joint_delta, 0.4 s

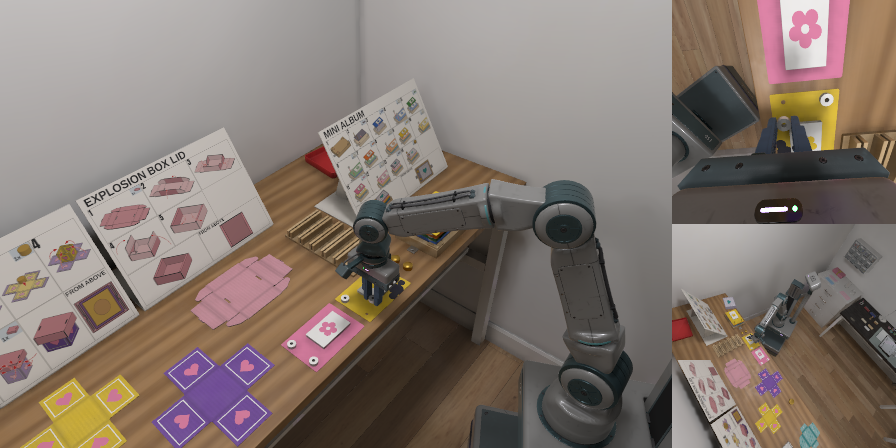R joints 25 17 22 95 -7 69 115, 538 -60 43, 0 0 -100, 90 -45 0, 19. Torso joints 229. Base. Camera 363 725 924, 24 -74 -63, -96 -27 -5

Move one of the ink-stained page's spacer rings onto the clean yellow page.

R588460458496526539363496 B500500500
